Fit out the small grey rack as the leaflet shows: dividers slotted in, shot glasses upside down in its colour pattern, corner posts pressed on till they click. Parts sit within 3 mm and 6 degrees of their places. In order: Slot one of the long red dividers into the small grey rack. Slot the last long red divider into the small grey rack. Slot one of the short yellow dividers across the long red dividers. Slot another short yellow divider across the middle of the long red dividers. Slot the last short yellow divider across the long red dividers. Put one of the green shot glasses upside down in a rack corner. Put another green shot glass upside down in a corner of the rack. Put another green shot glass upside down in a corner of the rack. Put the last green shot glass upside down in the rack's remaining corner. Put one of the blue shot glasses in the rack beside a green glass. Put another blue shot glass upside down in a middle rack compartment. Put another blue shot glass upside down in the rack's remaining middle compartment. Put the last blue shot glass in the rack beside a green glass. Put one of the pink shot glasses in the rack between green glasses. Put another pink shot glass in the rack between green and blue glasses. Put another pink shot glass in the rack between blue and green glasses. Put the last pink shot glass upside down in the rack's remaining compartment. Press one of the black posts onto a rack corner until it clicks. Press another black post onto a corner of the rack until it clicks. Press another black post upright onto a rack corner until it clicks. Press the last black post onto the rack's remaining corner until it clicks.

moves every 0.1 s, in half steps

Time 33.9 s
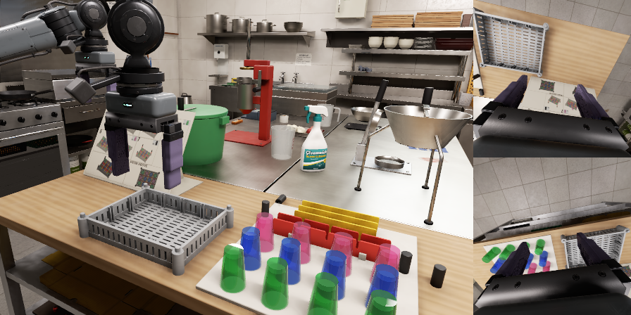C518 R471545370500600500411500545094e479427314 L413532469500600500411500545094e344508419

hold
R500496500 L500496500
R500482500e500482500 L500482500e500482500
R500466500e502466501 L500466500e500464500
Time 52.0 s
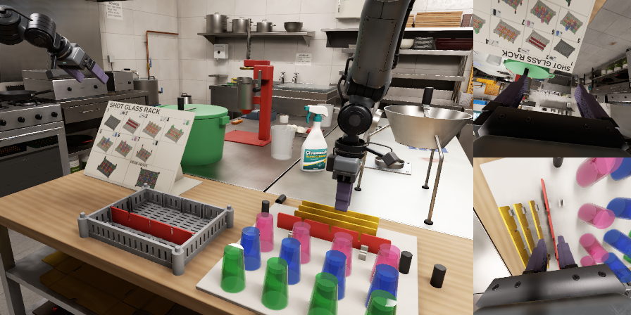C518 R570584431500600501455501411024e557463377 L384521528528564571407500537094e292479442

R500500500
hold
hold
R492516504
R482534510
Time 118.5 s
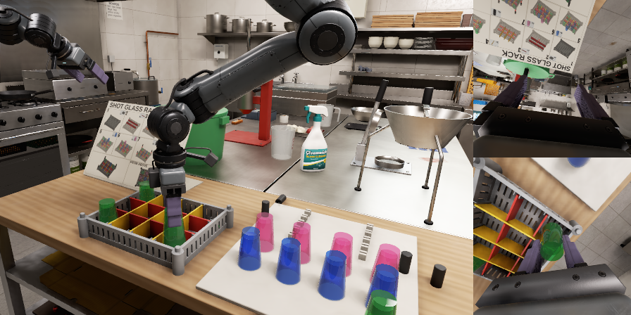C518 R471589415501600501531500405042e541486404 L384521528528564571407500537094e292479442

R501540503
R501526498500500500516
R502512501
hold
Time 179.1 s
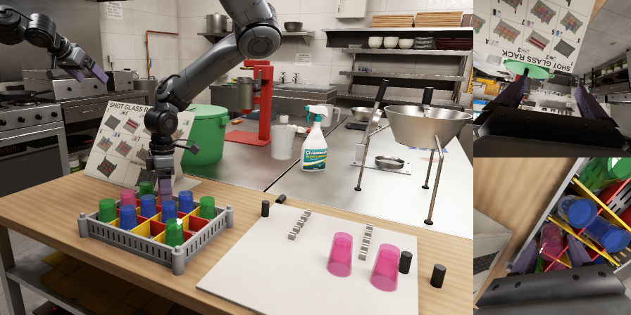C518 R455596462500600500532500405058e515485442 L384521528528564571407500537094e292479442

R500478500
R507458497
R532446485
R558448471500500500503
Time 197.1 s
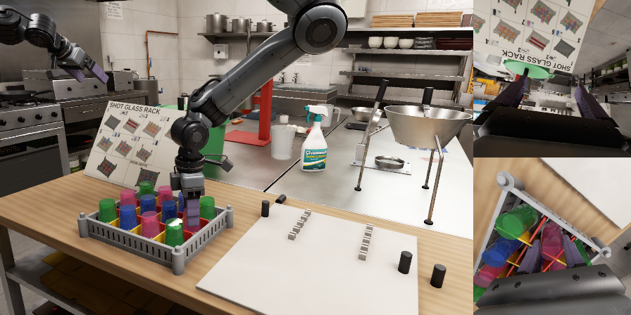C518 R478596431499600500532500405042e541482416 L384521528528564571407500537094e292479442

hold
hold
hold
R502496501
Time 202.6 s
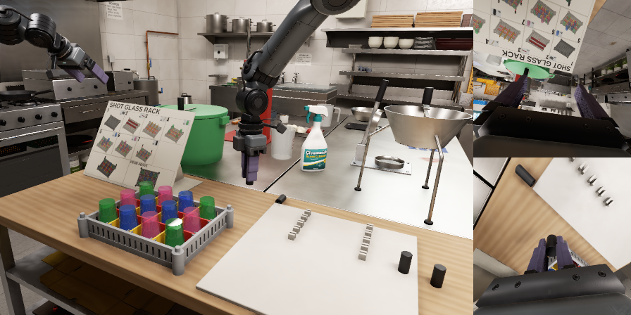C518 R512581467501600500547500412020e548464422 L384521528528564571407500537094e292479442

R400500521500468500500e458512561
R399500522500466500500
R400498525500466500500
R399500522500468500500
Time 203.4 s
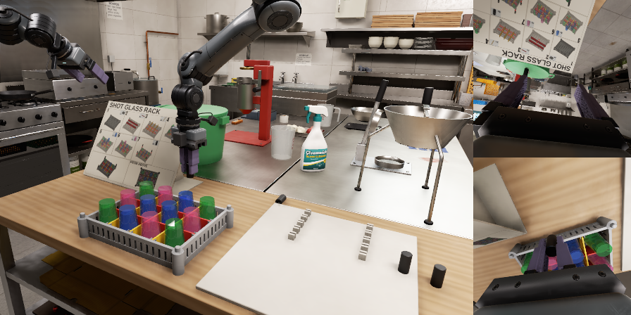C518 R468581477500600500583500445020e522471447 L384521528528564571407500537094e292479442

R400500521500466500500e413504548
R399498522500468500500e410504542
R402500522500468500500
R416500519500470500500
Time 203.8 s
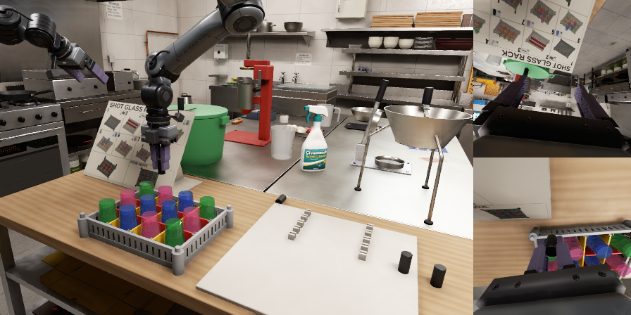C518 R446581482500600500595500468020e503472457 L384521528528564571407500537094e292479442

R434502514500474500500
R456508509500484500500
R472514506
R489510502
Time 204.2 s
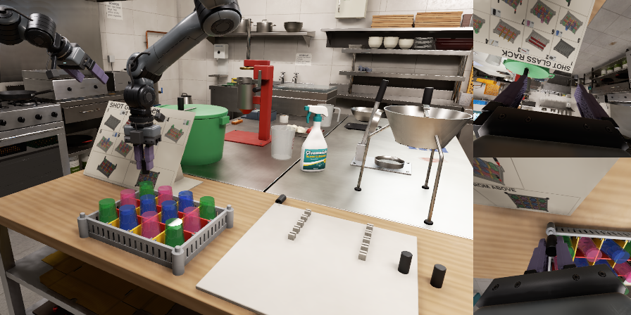C518 R435583484500600500598500480020e491473459 L384521528528564571407500537094e292479442

R497504501
hold
R499500502
hold
hold
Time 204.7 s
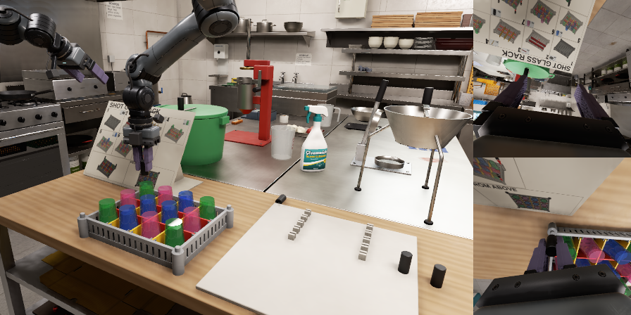C518 R434584485500600500598500480020e491473459 L384521528528564571407500537094e292479442

hold
R501518498
R501534498503500499500
R499534497
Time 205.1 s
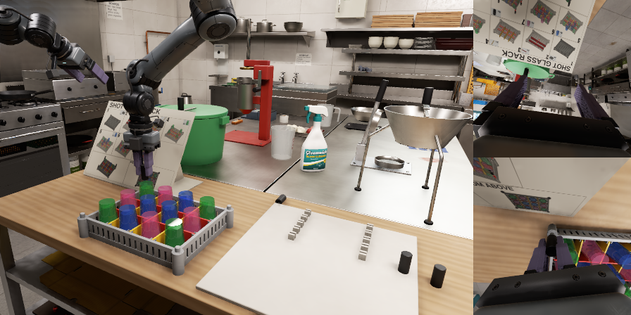C518 R434588484501600501598500480020e489475458 L384521528528564571407500537094e292479442

R500526500
R500520500
R501518498
R500516500
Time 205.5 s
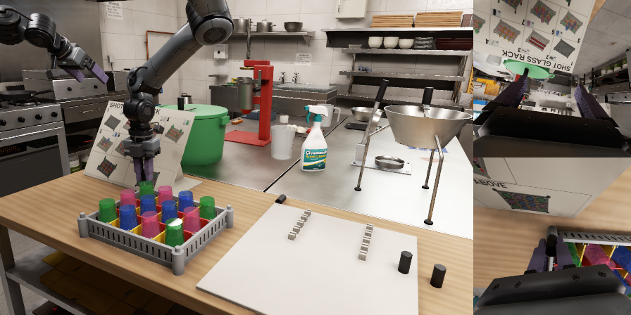C518 R435593484501600501598500480020e487478457 L384521528528564571407500537094e292479442

R499516502
R500514500
R500514500
R499514502
hold
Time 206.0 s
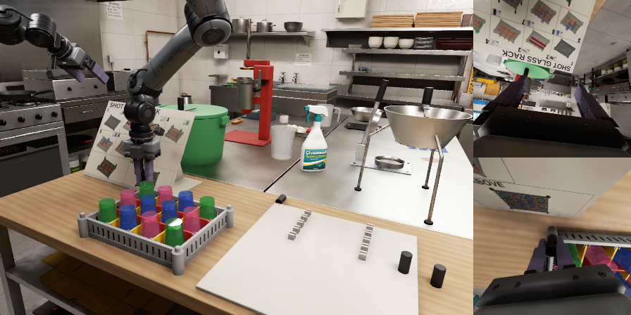C518 R435594484500600501598500480020e486479456 L385521528528564571407500537094e292479442

hold
R499506502
R499496502
R499494502
hold
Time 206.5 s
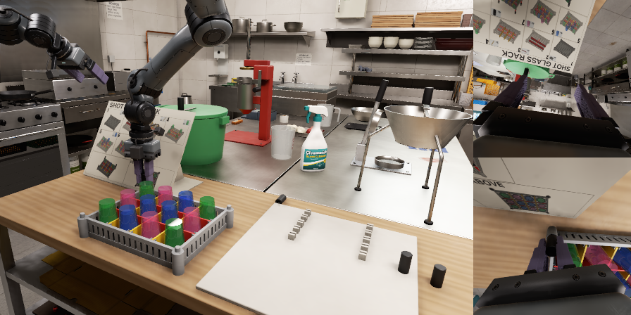C518 R435594484500600501598500480020e487479457 L384521528528564571407500537094e292479442

hold
R499494502501500498518
hold
hold
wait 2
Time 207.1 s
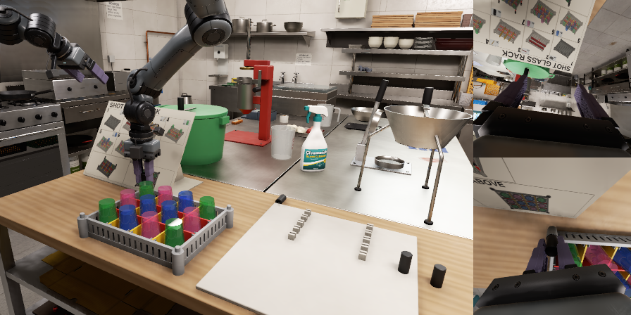C518 R434593484500600501598500480030e487479457 L384521528528564571407500537094e292479442

hold
R502498497
R505480496
R513460494
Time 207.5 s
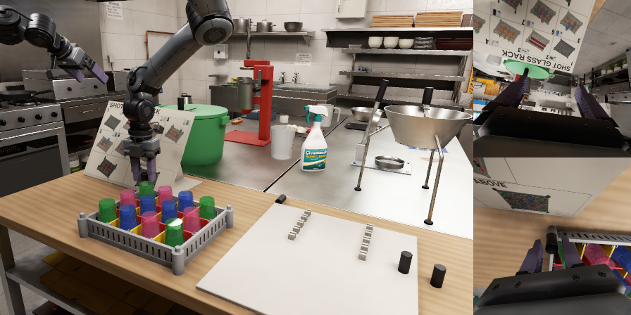C518 R435591484501600501598500480038e488478457 L384521528528564571407500537094e292479442

R542454484
R569460469
R591478457e595472486
R595494454
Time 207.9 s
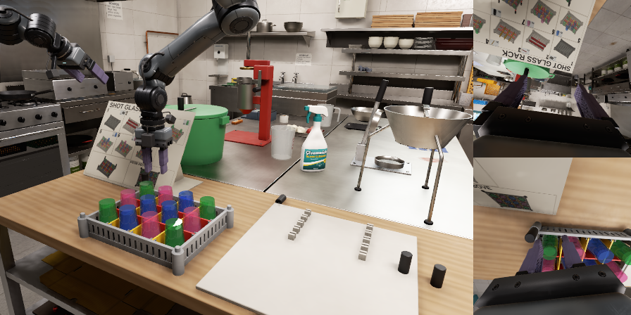C518 R448583478501600502598499480038e505472456 L384521528529564571407500537094e292479442

R595500454
R596500456
R596500456
R595500454
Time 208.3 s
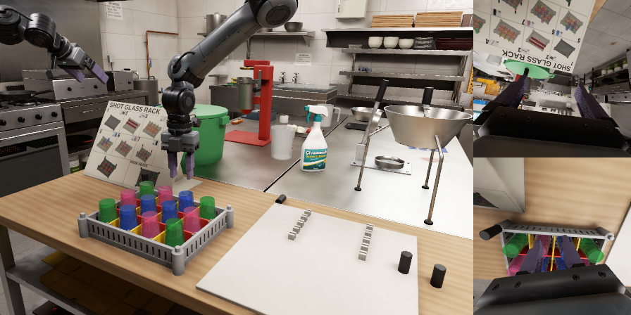C518 R469583468501600501598500480038e524468447 L384521528529564571407500537094e292479442

R596502453e576474450
R595502454e572474445
R593500456e574488424
R595500454e569488416
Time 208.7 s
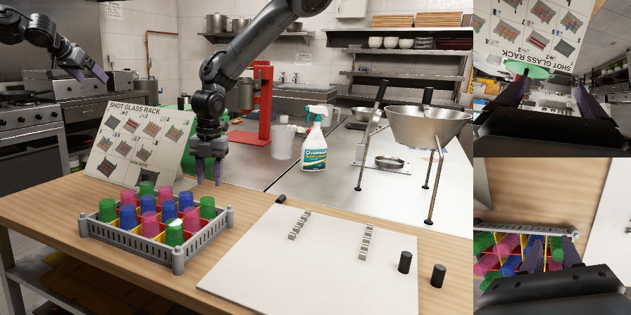C518 R489583458501600501598500480038e541463434 L384521528529564571407500537094e292479442

R596500453e563488412
R596500456e555486409
R596502456e546482415
R595500457499500502500e539476423
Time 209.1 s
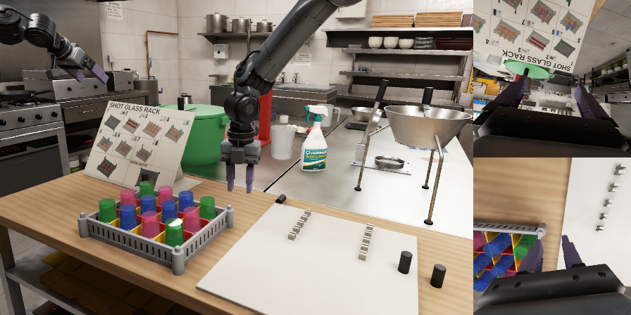C518 R510583448501600501598499480038e553460415 L384521528529564571407500537094e292479442

R593500456e534484412
R595500454
R596500453
R595498457
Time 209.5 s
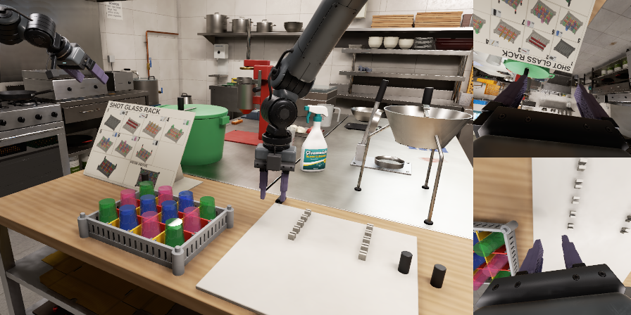C518 R531583438500600501598500480038e559455397 L384521528528564571407500537094e292479442

R596500456
R595500454
R595500454
R596500456
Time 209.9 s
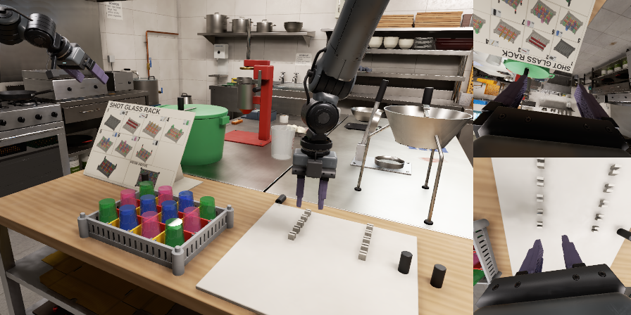C518 R552583428500600501598500480038e561451385 L384521528528564571407500537094e292479442

R595500454
R595500454
R595500454498500499500
R595500457
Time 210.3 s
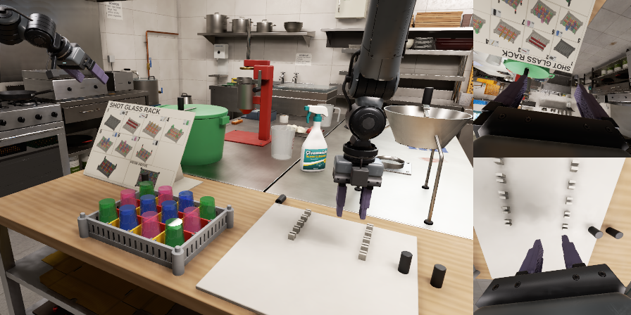C518 R573583417500600500598500480038e561449379 L384521528528564571407500537094e292479442

R595500457
R593500456
R585508458
R572520466
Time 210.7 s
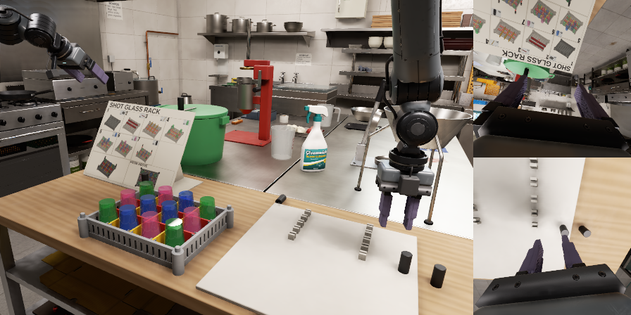C518 R593583408500600500598500480038e560451379 L384521528528564571407500537094e292479442

R545528479
R518528490
R504518498
R502506501
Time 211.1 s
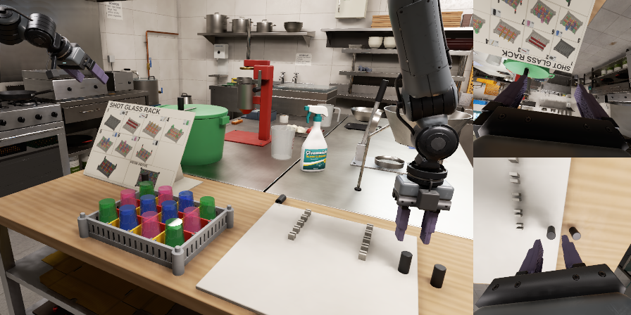C518 R599589405500600500598500480038e559457384 L384521528528564571407500537094e292479442

hold
hold
hold
R498524499
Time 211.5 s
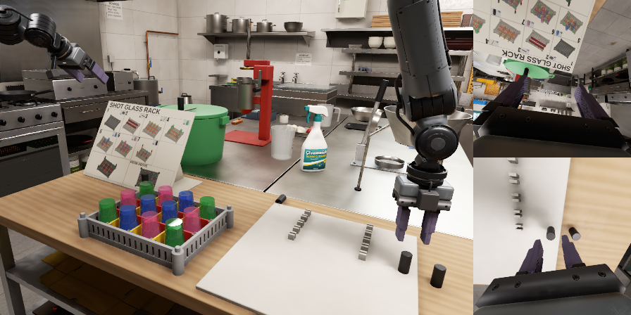C518 R600589405501600500598500480038e559457384 L384521528528564571407500537094e292479442

R497546498
R493558500
R497554501
R499546502
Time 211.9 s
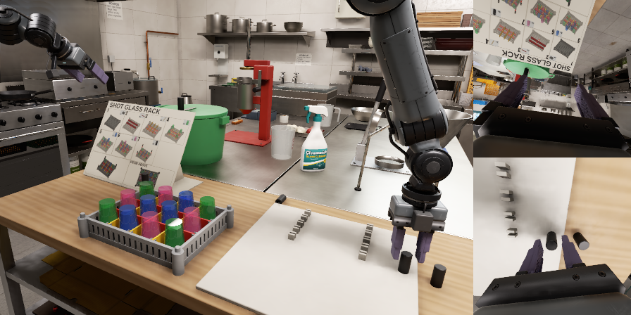C518 R599601405500600500598500480038e555468389 L384521528528564571407500537094e292479442

R500536500500500500500
R500520500
R500506500
hold
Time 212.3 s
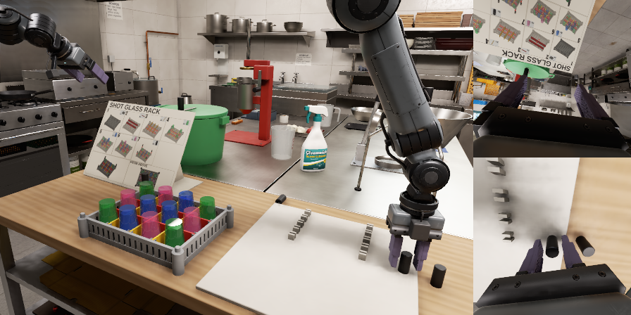C518 R599605405500600500598500480038e552474392 L384521528528564571407500537094e292479442

R501500498500500500462
R500500500
hold
hold
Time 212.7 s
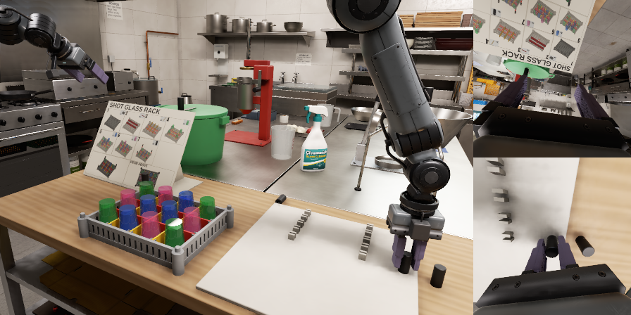C518 R599605405500600500598500480021e552474392 L384521528528564571407500537094e292479442

hold
hold
R500496500
R502476501
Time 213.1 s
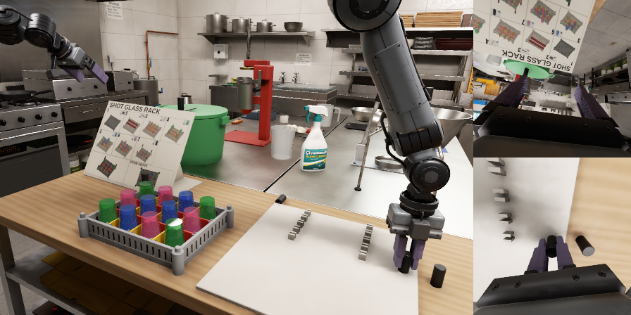C518 R598604405500600500598500480020e552474392 L384521528528564571407500537094e292479442

R503452499
R501424498
R493408500
R468414505499504502500
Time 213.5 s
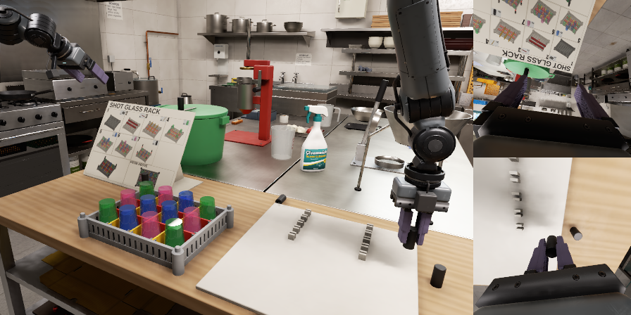C518 R598587405501600500598499480020e559457383 L384521528528564571407500537094e292479442

R440432508499508502500
R415462513500512500500
R401486516502518501500
R395500517501518503500
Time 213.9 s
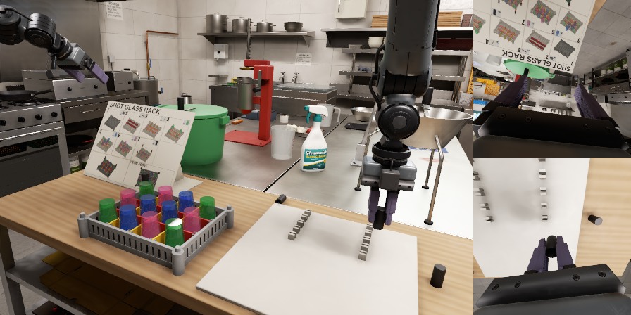C518 R579580408500600500595500469020e560447372 L384521528528564571407500537094e292479442

R395502515499518502500
R395500515500518500500
R394500516500516500500e501500506
R396500516500516500500e502504516
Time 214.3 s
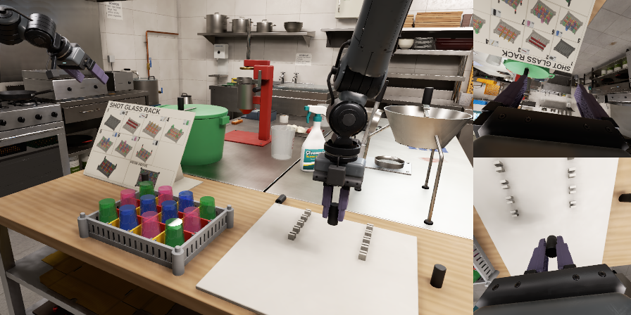C518 R556580411501600500591499458020e560447370 L384521528528564571407500537094e292479442

R397500518502516501500
R397502514499516502500
R396502516499516502500
R395500517500516500500
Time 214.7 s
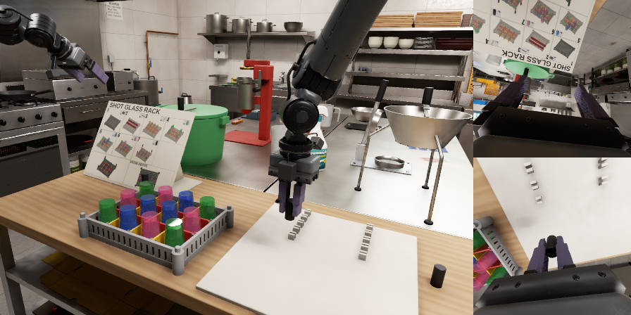C518 R533580415500600500584500446020e560450375 L384521528528564571407500537094e292479442

R395500515500516500500
R396500516500516500500e495532554
R396500516500516500500
R398500517500516500500
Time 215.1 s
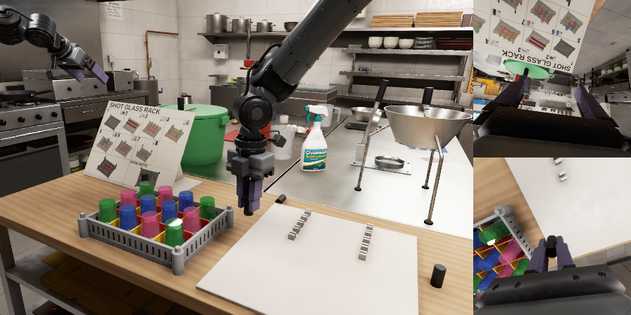C518 R510580419500600500577500436020e559458387 L384521528528564571407500537094e292479442

R396500513499516502500
R395500515500516500500
R396500516500516500500e461556577
R396500516500518500500e452558581
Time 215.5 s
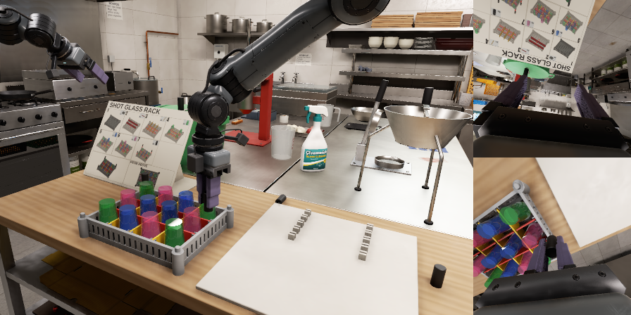C518 R487580422500600500569500427020e553469402 L384521528528564571407500537094e292479442

R396500516500518500500e442562577
R395502515500516500500e431566572
R396502516500516500500e421564570
R395500517500518500500
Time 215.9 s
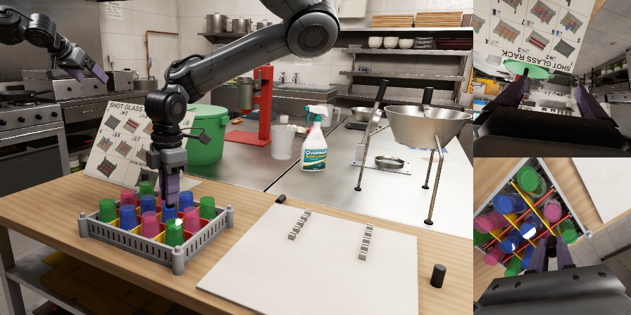C518 R464580426500600500559500419020e538483418 L384521528528564571407500537094e292479442

R395500517500518500500
R395500515500516500500
R396500513500516500500e396534561
R396498516500516500500e388508579
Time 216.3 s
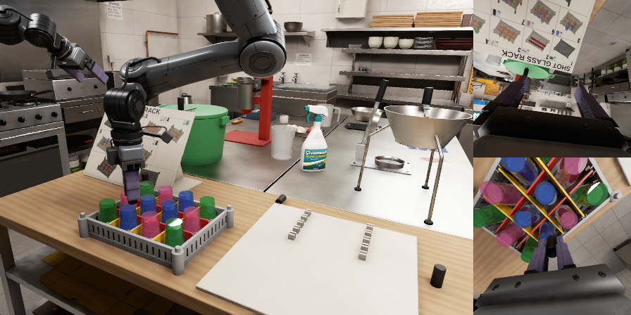C518 R441580429500600500548500412020e517494431 L384521528528564571407500537094e292479442

R398498517500516500500e383490583
R396500516500518500500e380480577
R399500515500518500500e386484554
R407500513500516500500e401498523
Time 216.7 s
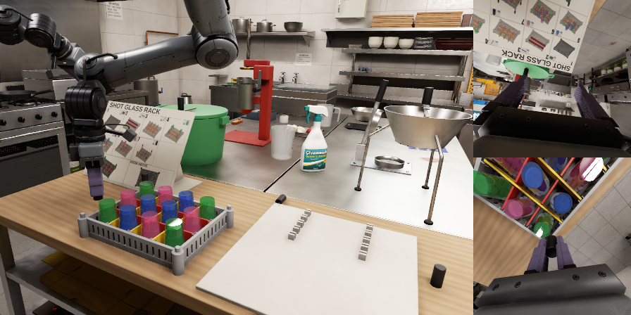C518 R419580433500600500536500407020e491491446 L384521528528564571407500537094e292480442

R421504510500514500500e421508503
R450514508
R476522503
R494516501
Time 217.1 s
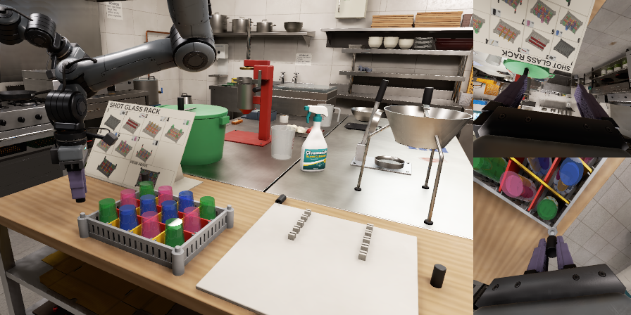C518 R409583434501600500532500405020e479493446 L384521528528564571407500537094e292479442

R497506501
hold
hold
hold
R503518499
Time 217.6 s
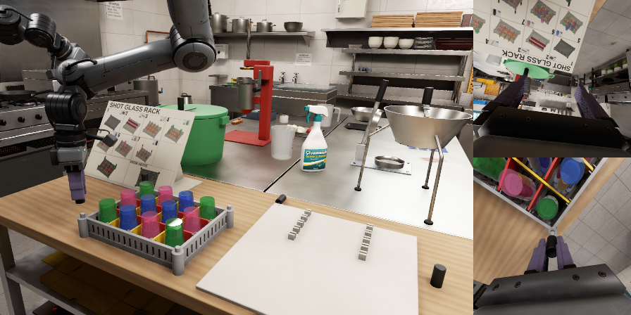C518 R409584434500600500532500405020e479493446 L384521528528564571407500537094e292479442

R503536499
R501536498
R499526497500500500500
R500520500
